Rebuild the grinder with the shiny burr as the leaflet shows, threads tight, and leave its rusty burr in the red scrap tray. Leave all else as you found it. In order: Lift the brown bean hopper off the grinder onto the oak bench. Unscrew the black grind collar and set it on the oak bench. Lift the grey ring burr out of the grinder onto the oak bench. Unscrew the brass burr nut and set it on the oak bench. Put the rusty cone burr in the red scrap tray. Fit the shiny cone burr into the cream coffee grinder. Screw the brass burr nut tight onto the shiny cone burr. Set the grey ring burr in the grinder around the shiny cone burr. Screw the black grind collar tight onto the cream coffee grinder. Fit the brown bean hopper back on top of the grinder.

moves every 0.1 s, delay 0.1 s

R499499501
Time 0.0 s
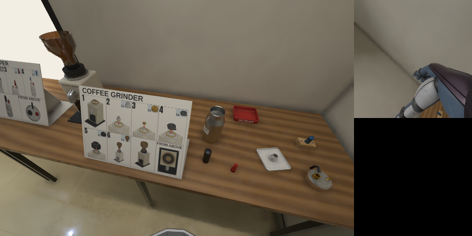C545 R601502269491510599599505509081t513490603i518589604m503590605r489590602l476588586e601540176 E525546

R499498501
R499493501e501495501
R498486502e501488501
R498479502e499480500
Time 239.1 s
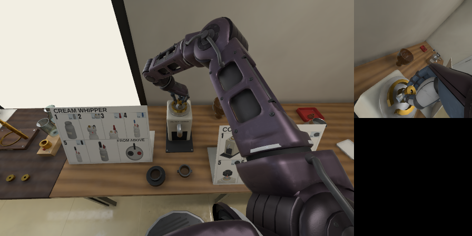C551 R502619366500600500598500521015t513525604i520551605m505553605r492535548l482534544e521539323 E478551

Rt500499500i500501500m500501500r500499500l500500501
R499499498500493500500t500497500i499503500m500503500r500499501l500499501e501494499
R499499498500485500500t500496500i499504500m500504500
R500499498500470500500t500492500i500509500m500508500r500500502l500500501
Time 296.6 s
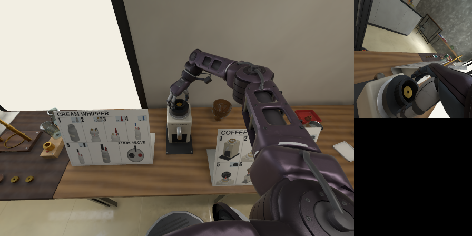C551 R502622366499600500415499447071t513498604i520580606m505581605r492534555l482533550e547564323 E478551

hold
Rt500506500i500497500m500495500
hold
Rt500505500i500497500m500495500
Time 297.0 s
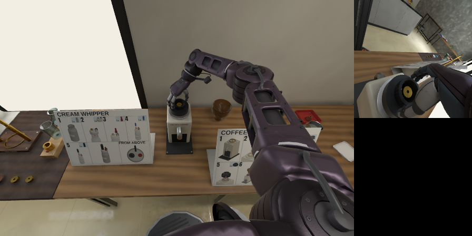C551 R502622366500600500415500447063t513502604i520578606m505578605r492534555l482533550e548563323 E478551

Rt500505500i500497500m500495500
Rt500505500i500497500m500495500
Rt500505500i500497500m500495500
Rt499500500i500497500m500495500
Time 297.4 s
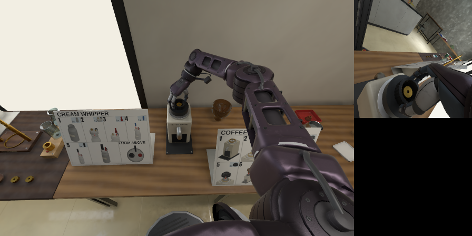C551 R502622366500600500415500447055t513505604i520573606m505572605r492534555l482533550e547563323 E478551

Rt500499500i500497500m500500499
Ri500496500
Rm500501500
Rt500509500m500496500l500500499
Rt501522498i499491500m500489499r500500498l500500498
Rt502533494i499485499m500484497
Rt502533493i499483498m500484496r500500497l501500498
R499499498500506500500t502534492i498482497m500482496l501501498
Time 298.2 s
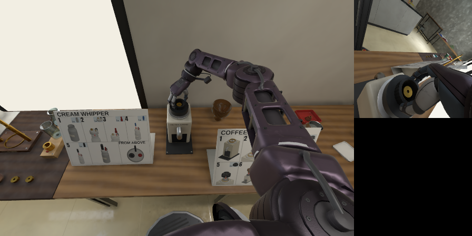C551 R502622366500600500415500447050t513508605i520572606m505571605r492534553l482533548e547563323 E478551

R500499498501525499500r500500498e530493494
R500499499501544499500t503534492m499483496r500500498l500500498
R500499499501554500500i498483498r500500498l500500498e549484485
R500499499500554501500
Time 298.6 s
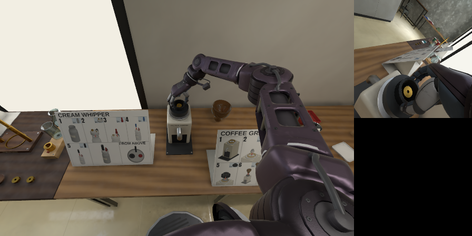C551 R502624366502600500400502493050t512508605i520571605m505571605r492533551l482534546e562561320 E478551

R499499499500547501500t504534492r500500498l500500498e526477491
R499499499501539501500
R499499499501534501500
R499500499500532501500r500501499l500501499e498478500
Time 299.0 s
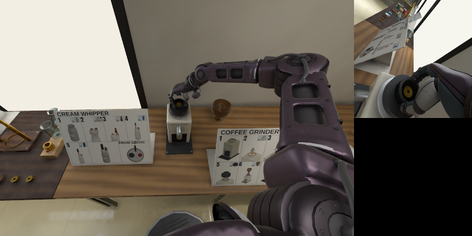C551 R502622366501600501412501548050t512508605i520571605m505570605r492533549l482534544e568550317 E478551

R499500498499532501500e500491500
R498500498499531500500e504508499
R499500499500534500500
R499499499500543500500t507534492r500501499
